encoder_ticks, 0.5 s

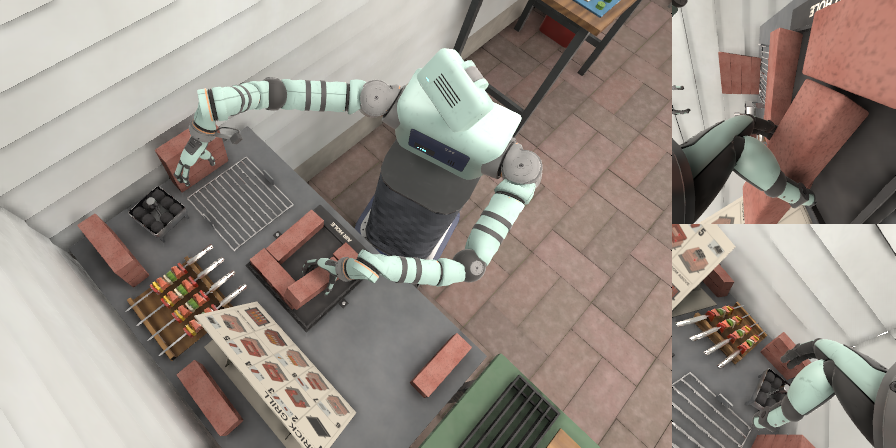R joints 75 79 -12 74 101 -116 56, 605 -505 293, 0 -1 -100, 97 -26 0, 73, tips 13 -3 104, 20 81 105, 5 82 105. L joints 84 20 -50 71 86 -61 -44, 634 -121 67, 57 -15 -81, 27 96 2, 75, tips 13 4 104, 20 -84 105, 6 -83 105. Torso joints 128. Base. Camera 971 65 1295, -39 -17 -91, -51 86 6
2899,2943,1908,2894,3199,723,2688,73,13,-3,104,20,81,105,5,82,105,3003,2274,1476,2859,3025,1351,1549,75,13,4,104,20,-84,105,6,-83,105,128,0,0,2048

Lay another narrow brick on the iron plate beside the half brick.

2899,2943,1908,2894,3199,723,2688,73,13,-5,105,20,81,105,5,82,105,2987,2284,1478,2892,2984,1382,1549,69,13,-1,104,20,-79,105,6,-80,105,128,0,0,2048
